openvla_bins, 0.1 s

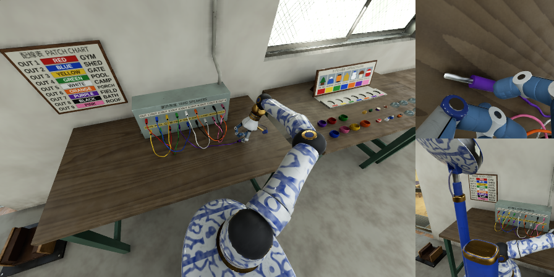R 198 1 909, -32 74 59, -84 8 -54, 27, tips 0 28 102, 15 9 133, -16 9 133. Base. Camera 705, 0 -66 -75

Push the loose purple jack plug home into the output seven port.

128 131 132 128 128 128 47 128 128 128 128 128 128 128 128 128 128 128 128
